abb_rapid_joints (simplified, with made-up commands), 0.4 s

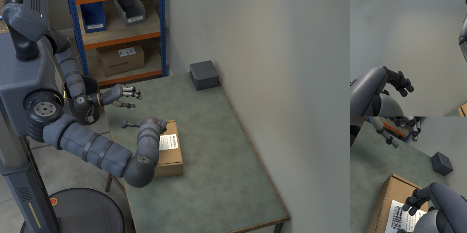R joints 79 44 -111 115 61 -31 13, 428 -69 136, 0 0 -100, 37 93 0, 31, tips 15 24 124, 24 70 125, 7 70 125, -10 40 66, -21 39 59. L joints 14 47 -85 119 -85 -78 108, 398 124 169, 87 -10 -48, -47 6 -88, 43, tips 15 -18 124, 23 -76 125, 6 -76 125, -10 -40 66, -22 -39 60. Torso joints 809. Base. Camera 221 -1229 1543, 17 66 -74, 97 -25 0
T_ROB_R: MoveAbsJ [79.1,44.4,-110.9,114.6,61.0,-31.4,13.4], v10, fine, tool0;
T_ROB_R: g_MoveTo 30.9;
T_ROB_R: Set_thumb [14.9,24.0,124.0];
T_ROB_R: Set_index [23.7,69.7,125.1];
T_ROB_R: Set_middle [6.6,70.1,125.5];
T_ROB_R: Set_ring [-9.6,40.1,66.3];
T_ROB_R: Set_little [-21.2,39.2,59.5];
T_ROB_L: MoveAbsJ [13.9,46.8,-85.1,118.9,-84.6,-78.0,108.3], v10, fine, tool0;
T_ROB_L: g_MoveTo 43.2;
T_ROB_L: Set_thumb [14.9,-17.7,124.1];
T_ROB_L: Set_index [23.4,-75.9,125.4];
T_ROB_L: Set_middle [6.0,-75.8,125.3];
T_ROB_L: Set_ring [-10.0,-40.5,66.1];
T_ROB_L: Set_little [-21.5,-38.6,59.6];
Set_torso [809.3];
Set_base [0.0,0.0,0.0];

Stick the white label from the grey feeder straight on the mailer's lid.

T_ROB_R: MoveAbsJ [86.7,59.0,-114.0,120.3,78.2,-31.1,-6.2], v300, fine, tool0;
T_ROB_R: g_MoveTo 31.5;
T_ROB_R: Set_thumb [15.0,23.7,124.1];
T_ROB_R: Set_index [23.7,69.8,125.6];
T_ROB_R: Set_middle [6.2,70.8,125.5];
T_ROB_R: Set_ring [-9.7,40.0,66.3];
T_ROB_R: Set_little [-20.9,39.2,59.5];
T_ROB_L: MoveAbsJ [14.8,46.7,-86.3,118.9,-84.2,-78.8,108.3], v20, fine, tool0;
T_ROB_L: Set_thumb [15.1,-18.0,124.2];
T_ROB_L: Set_index [23.3,-75.6,125.4];
T_ROB_L: Set_middle [5.9,-75.6,125.2];
T_ROB_L: Set_ring [-10.0,-40.2,65.4];
T_ROB_L: Set_little [-21.3,-38.6,59.7];
